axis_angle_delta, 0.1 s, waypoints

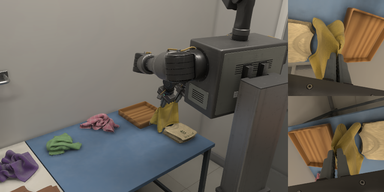R 610 -145 983, 35 19 -92, -91 -15 -38, 6. L 585 -23 983, 39 -4 -92, 90 21 38, 3. Base. Camera -722 855 1755, 79 -45 -41, -48 -88 4

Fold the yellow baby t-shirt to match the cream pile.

right position: -0.8 -0.2 -0.1; rotation: 0.10 0.45 -0.89 0.4; gripper: 0.8
left position: -0.8 -0.2 0.0; rotation: -0.02 -0.14 -0.99 0.9; gripper: 0.1
base: 0.0 0.0 0.0
